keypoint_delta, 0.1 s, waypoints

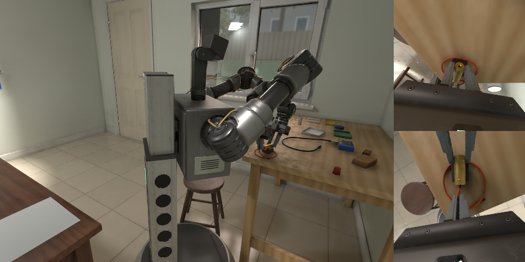R 344 413 992, 23 95 23, 70 0 -71, 4. L 423 420 1043, -32 92 -22, 56 0 -83, 25. Base. Camera 459, 1 32 95, 100 -3 0

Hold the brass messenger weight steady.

R507501506503501493495501498 L499500500488500520515500479 B500500500
